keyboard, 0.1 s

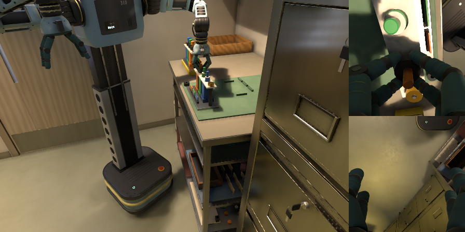R -379 193 723, 0 100 0, 73 0 69, 112, tips 19 -66 131, 19 66 131, -19 66 131, -19 -66 131. L 121 393 1117, 0 100 1, -100 0 6, 10, tips 22 11 129, 19 -15 130, -19 -9 129, -19 13 130. Base. Camera 1402, -3 52 85, 100 6 0

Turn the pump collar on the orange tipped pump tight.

L> z17 thumb -1 2 0 index 0 -3 0 middle 0 -3 0 ring 0 4 0
